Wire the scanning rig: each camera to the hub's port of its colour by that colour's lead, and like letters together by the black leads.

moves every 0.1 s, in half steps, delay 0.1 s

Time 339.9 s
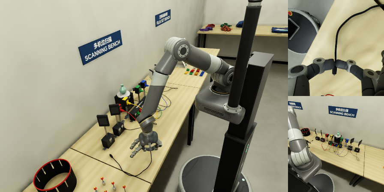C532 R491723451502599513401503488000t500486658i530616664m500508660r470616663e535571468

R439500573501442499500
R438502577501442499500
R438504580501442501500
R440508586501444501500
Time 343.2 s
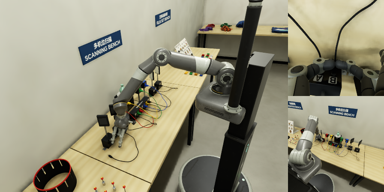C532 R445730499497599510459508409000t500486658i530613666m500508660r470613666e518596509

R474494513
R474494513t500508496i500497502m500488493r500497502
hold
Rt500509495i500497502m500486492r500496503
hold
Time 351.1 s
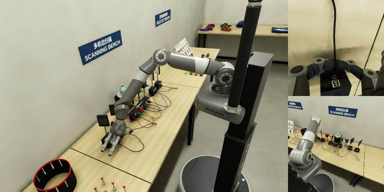C532 R436730472477596483456474414000t500485658i530617663m500508660r470616663e519597514

R488504505
R488502508
R488500508
R490498507
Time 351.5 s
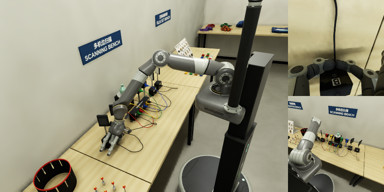C532 R433731473477596483456474414000t500485658i530617663m500508660r470616663e518600515

R491496505
Rt500504498i500499501m500494496r500498502
hold
Rt500505498m500492496r500497503
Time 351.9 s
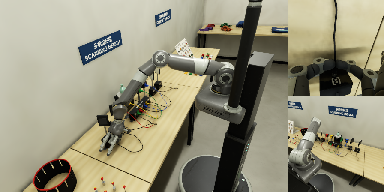C532 R433731473477596483456474414000t500485658i530617664m500508660r470616664e518600515

R490496507503502503500t500505497i500501499m500491495r500497502
R483496511508504509500
R475494515508502512500t500506497i500500499m500490494r500497502
R470490517505502509500t500507496i500497502m500489493r500498502
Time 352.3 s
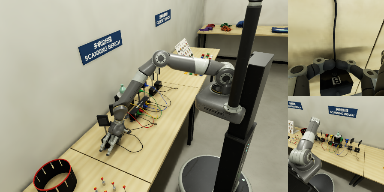C532 R432731474474596486455475414000t500485658i530617663m500508660r470612667e518599512

R470490520i500494504m500488493r500497502
R472490517t500508496i500492505r500497502
R472488517m500487492
Rt500509495i500495503m500486491r500498501
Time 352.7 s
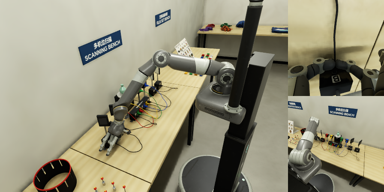C532 R432731474473595487454476414000t500485658i530610668m500508660r470609669e518599510

Ri500497502m500485491r500497502
Rt500510494i500497502m500485490r500497502
hold
R478490515t500510495m500485491r500499500
R490490510t500505497i500507496m500493495r500507495
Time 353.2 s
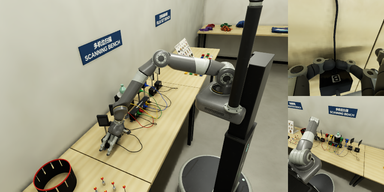C532 R432730474473595487454476414000t500485658i530606671m500508660r470606671e518599511

R497492506t500498499i500516489m500505499r500515489
R497494506t500493500i500517487m500511500r500518487
R498494504t500492500i500512490m500512500r500512491
R497496503t500492501i500506495m500508501r500506495
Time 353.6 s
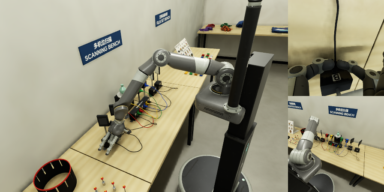C532 R432730475472595488455475414008t500483657i530621660m500514660r470622660e518597510

R499498501500498500500t500496500m500503500
Rt500499500
R507490499501500499500t500501500
R517470495
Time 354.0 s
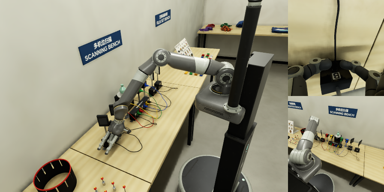C532 R431729475472595488455476414018t500478657i530625657m500519660r470625657e518596511

R533452486502500496500
R552444471503498492500
R564446454505498490500
R567452443506498486500
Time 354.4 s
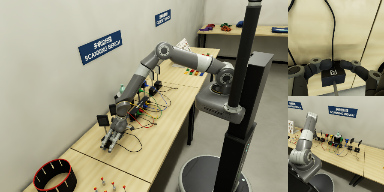C532 R440719470475596489455479413017t500479658i530625657m500519660r470625657e522586508

R569456439508498485500t500492500m500508500
R566458439508500485500t500484501m500516501
R566458439506500483500t500482508m500523514
R567458437505498485500t500480516m500519516
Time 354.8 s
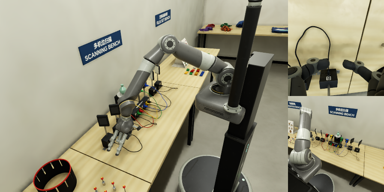C532 R455709457485599494454488412037t500469658i530625657m500530661r470625657e527574499

R567458437506498486500
R566456436506500486500t500492509
R562458440506500486500
R555462451503500489500
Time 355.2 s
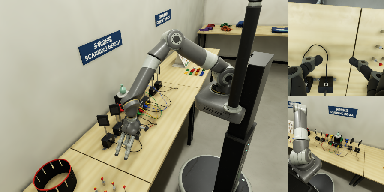C532 R470699443495600498454496411071t500452675i530625657m500545676r470625657e532566491

R545468463502500493500t500501499
R533474474502500496500
R523484484
R509492492
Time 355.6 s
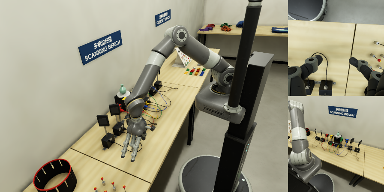C532 R480693436499600500454500411070t500452675i530625657m500545676r470625657e537561486

hold
hold
hold
hold
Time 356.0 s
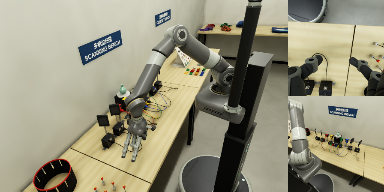C532 R480692435500600500454500411070t500453675i530625657m500545676r470625657e538561486

hold
hold
R501500501
hold
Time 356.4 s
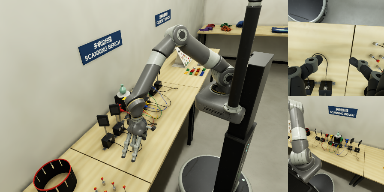C532 R480692435500600500454500411070t500453675i530625657m500545676r470625657e538561486

hold
hold
hold
hold
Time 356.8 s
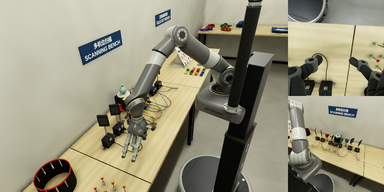C532 R480692435500600500454500411070t500453675i530625657m500545676r470625657e538561486

done
